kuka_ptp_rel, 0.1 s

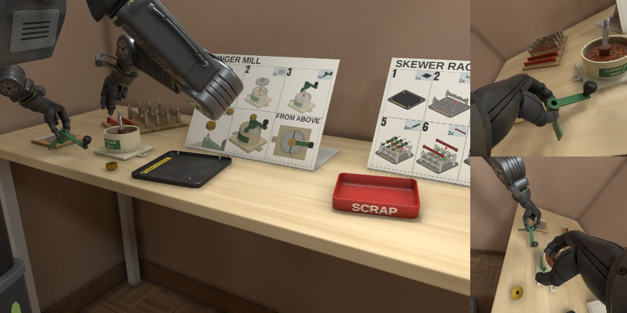R joints 25 36 -48 122 45 -62 22, 403 -22 161, -12 25 -96, 74 67 8, 39, tips 12 14 104, 20 65 105, 5 65 105, -9 34 55, -18 33 50. L joints 36 56 -72 109 23 -43 71, 469 181 67, -2 -24 -97, -100 6 0, 16, tips 12 -23 104, 20 -52 106, 5 -53 105, -9 -35 47, -18 -35 43. Torso joints 906. Base. Camera -611 -636 417, 91 25 -33, 25 -97 -3

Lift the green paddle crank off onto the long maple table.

R: PTP_REL {A1 -0.21, A2 -1.83, A3 1.00, A4 -1.68, A5 -1.91, A6 -0.20, A7 3.38}
R: GRIP(39.3)
L: PTP_REL {A1 0.02, A2 -0.53, A3 -0.33, A4 -1.02, A5 0.07, A6 0.34, A7 -0.42}
L: GRIP(1.8)
